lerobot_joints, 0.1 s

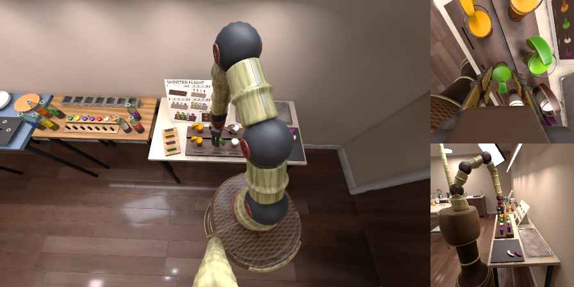R joints 3 31 26 113 0 9 -50, 474 -25 102, 1 0 -100, 72 -69 1, 48. Torso joints 429. Camera 37 168 1039, 40 -16 -90, -37 -93 0
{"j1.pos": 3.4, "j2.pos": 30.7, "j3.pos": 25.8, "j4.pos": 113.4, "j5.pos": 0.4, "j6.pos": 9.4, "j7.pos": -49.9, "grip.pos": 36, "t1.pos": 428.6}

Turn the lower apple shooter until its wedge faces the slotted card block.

{"j1.pos": 3.2, "j2.pos": 30.4, "j3.pos": 26.0, "j4.pos": 113.3, "j5.pos": -0.7, "j6.pos": 9.6, "j7.pos": -31.9, "grip.pos": 29, "t1.pos": 428.6}
